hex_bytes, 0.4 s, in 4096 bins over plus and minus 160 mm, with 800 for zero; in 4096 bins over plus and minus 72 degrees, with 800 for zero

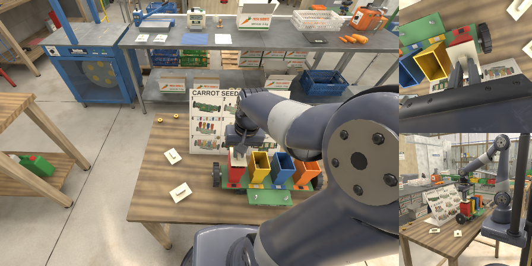R 135 513 345, 0 100 -1, -100 0 4, 13. Base. Camera 716, 0 76 65, 100 0 0

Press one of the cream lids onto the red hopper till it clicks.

80E80683D80280F7FFFFA800800800
